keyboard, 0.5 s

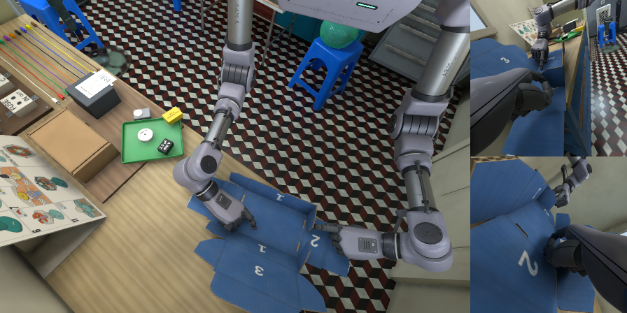R 38 710 125, 13 90 -42, 89 -29 -35, 0, tips 33 78 95, 26 110 121, 5 40 64, -11 38 58, -27 36 55. L 327 680 100, -18 95 25, 98 19 -1, 0, tips 33 -78 94, 26 -109 121, 5 -40 64, -11 -37 59, -27 -36 55. Base. Camera 1506, 5 89 45, 100 -6 0

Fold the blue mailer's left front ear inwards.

L> a35 f9 w28 i14 e8 l3 index 0 -1 -1
